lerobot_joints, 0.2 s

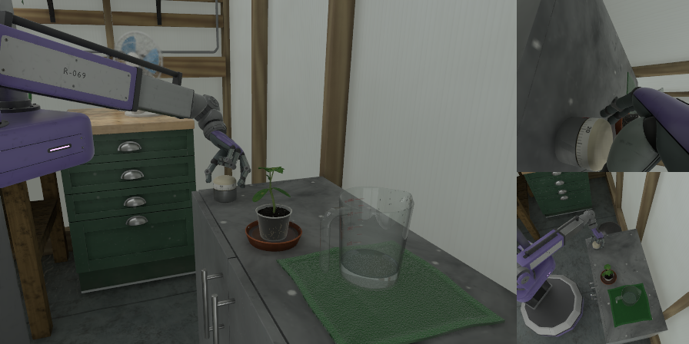R joints -84 74 167 -44 -99 68, 234 524 852, 5 -60 -80, 99 10 -1, 79, tips 14 0 122, 24 95 121, 6 94 122, -9 30 75, -18 32 66. Torso joints 698. Camera 738 -324 1183, -41 86 -30, 90 43 0
{"j1.pos": -84.0, "j2.pos": 74.3, "j3.pos": 167.1, "j4.pos": -43.5, "j5.pos": -99.5, "j6.pos": 67.8, "grip.pos": 85, "thumb_x.pos": 14.1, "thumb_y.pos": 0.3, "thumb_z.pos": 121.5, "index_x.pos": 23.6, "index_y.pos": 94.7, "index_z.pos": 121.5, "middle_x.pos": 6.2, "middle_y.pos": 93.6, "middle_z.pos": 122.3, "ring_x.pos": -8.6, "ring_y.pos": 30.3, "ring_z.pos": 75.5, "little_x.pos": -17.7, "little_y.pos": 31.9, "little_z.pos": 66.4, "t1.pos": 698.2}

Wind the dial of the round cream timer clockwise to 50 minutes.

{"j1.pos": -86.6, "j2.pos": 72.7, "j3.pos": 103.3, "j4.pos": -50.2, "j5.pos": -81.4, "j6.pos": 53.8, "grip.pos": 85, "thumb_x.pos": 14.4, "thumb_y.pos": 0.3, "thumb_z.pos": 121.6, "index_x.pos": 23.6, "index_y.pos": 94.1, "index_z.pos": 121.3, "middle_x.pos": 6.2, "middle_y.pos": 94.5, "middle_z.pos": 123.3, "ring_x.pos": -8.5, "ring_y.pos": 30.9, "ring_z.pos": 77.5, "little_x.pos": -17.7, "little_y.pos": 32.3, "little_z.pos": 68.3, "t1.pos": 698.2}
